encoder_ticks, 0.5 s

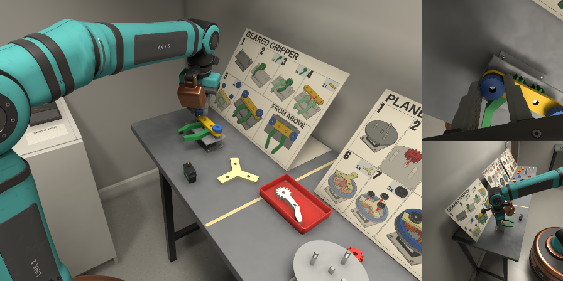R joints -18 0 101 0 79 165, 624 178 90, 0 0 -100, 54 -84 0, 29. Camera 123 -422 568, 54 58 -61, 75 -66 3
1849,2044,3200,2049,2947,3922,29

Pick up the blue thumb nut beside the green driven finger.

1848,2044,3200,2048,2948,3877,40
